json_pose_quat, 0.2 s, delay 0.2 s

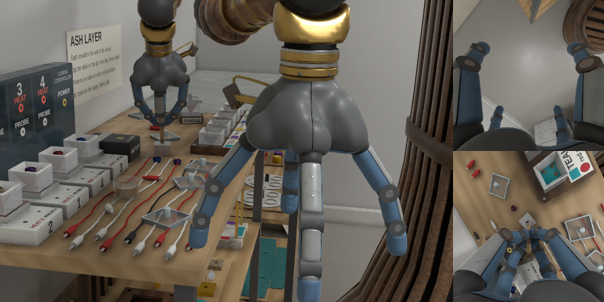R 588 -84 102, 2 -37 -93, -9 93 -37, 0, tips 0 -9 178, 12 0 179, 0 9 178, -12 0 179. L 335 655 138, 0 0 -100, 0 -100 0, 195, tips 0 110 179, 110 0 179, 0 -110 179, -110 0 179. Camera 408 1224 399, 2 -96 -27, -100 -2 3
{"right": {"position": [0.588, -0.084, 0.102], "rotation": [0.003, -0.046, 0.981, -0.188], "gripper": 0.000, "thumb": [0.000, -0.009, 0.178], "index": [0.012, 0.000, 0.179], "middle": [0.000, 0.009, 0.178], "ring": [-0.012, 0.000, 0.179]}, "left": {"position": [0.335, 0.655, 0.138], "rotation": [0.000, -1.000, 0.000, 0.001], "gripper": 0.195, "thumb": [0.000, 0.110, 0.179], "index": [0.110, 0.000, 0.179], "middle": [0.000, -0.110, 0.179], "ring": [-0.110, 0.000, 0.179]}}

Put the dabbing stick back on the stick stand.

{"right": {"position": [0.589, -0.091, 0.096], "thumb": [0.000, -0.004, 0.176], "index": [-0.005, 0.000, 0.169], "middle": [0.000, 0.002, 0.175], "ring": [0.005, 0.001, 0.169]}, "left": {"position": [0.336, 0.654, 0.139]}}
